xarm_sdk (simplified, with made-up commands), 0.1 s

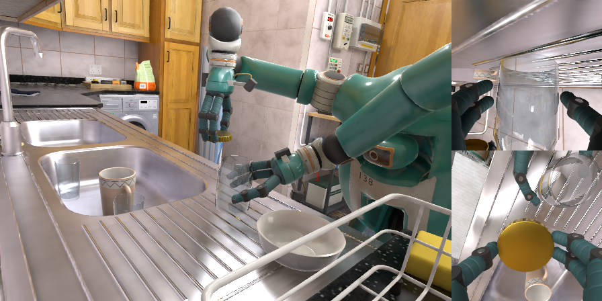R 474 -269 276, 0 0 -100, 87 49 0, 64, tips 0 -43 145, 12 38 146, -12 38 146. L 490 -167 177, 72 -54 -45, 60 80 0, 85, tips 0 52 146, 12 -51 147, -12 -50 147. Camera 895 253 417, -63 -73 -26, -77 64 9
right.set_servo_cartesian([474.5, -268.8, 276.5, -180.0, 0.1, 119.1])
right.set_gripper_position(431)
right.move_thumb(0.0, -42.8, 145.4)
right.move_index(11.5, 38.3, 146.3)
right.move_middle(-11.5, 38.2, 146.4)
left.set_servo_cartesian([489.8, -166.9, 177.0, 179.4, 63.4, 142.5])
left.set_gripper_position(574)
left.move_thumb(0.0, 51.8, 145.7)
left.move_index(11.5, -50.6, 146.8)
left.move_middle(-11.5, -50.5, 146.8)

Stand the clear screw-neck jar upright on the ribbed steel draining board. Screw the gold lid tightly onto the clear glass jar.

right.set_servo_cartesian([476.1, -258.9, 277.5, -179.9, 0.2, 119.0])
right.set_gripper_position(332)
right.move_thumb(0.0, -18.0, 141.3)
right.move_index(11.5, 18.7, 143.2)
right.move_middle(-11.5, 18.6, 143.3)
left.set_servo_cartesian([490.1, -166.9, 177.3, 179.3, 63.4, 142.5])
left.set_gripper_position(512)
left.move_thumb(0.0, 46.7, 145.7)
left.move_index(11.5, -45.6, 146.8)
left.move_middle(-11.5, -47.1, 146.9)
